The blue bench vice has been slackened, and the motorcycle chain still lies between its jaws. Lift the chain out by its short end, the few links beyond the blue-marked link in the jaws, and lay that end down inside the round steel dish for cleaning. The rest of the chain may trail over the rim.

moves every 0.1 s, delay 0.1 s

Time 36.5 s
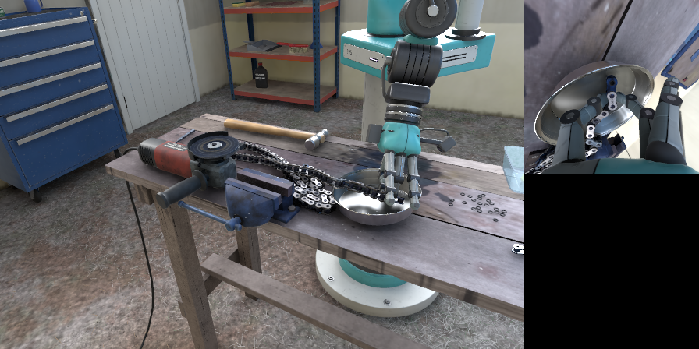C530 R548590379476588458503458409006t500489620i519572619m500510623r481572619

R500499498i500501499m500500499r500501499
Rt500500499m500500499
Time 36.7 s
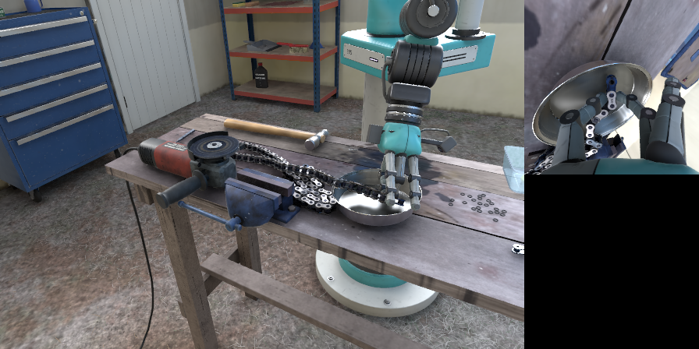C530 R549590379476588458503458409010t500487621i519573619m500511624r481573619

R500498500t500500499i500499501m500500499r500499501
R500498500t500496500i500501500m500504500r500501500
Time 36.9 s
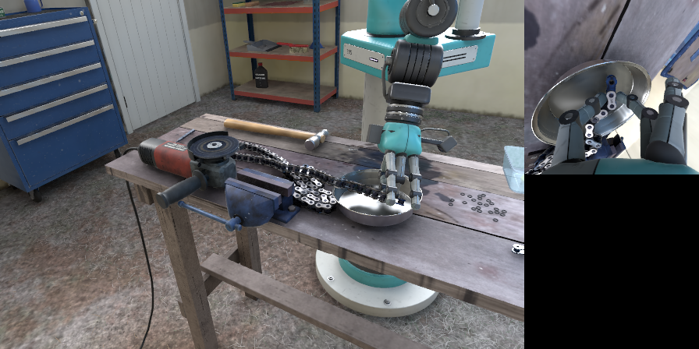C530 R549589379477588458503458409011t500486621i519573619m500512623r481573619

R500497501t500490500i500507496m500510500r500507496
R501492503t500484501i500509493m500514500r500509493
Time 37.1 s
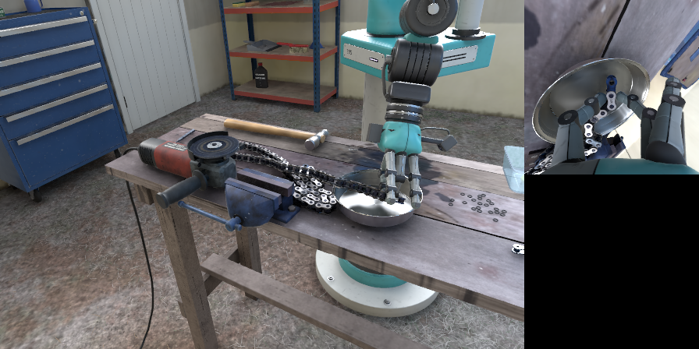C530 R549589379477588458503458409014t500485621i519574618m500513623r481574618

R502485505t500480500i500507495m500514500r500507495
R504479508t500478499i500507494m500513500r500507494
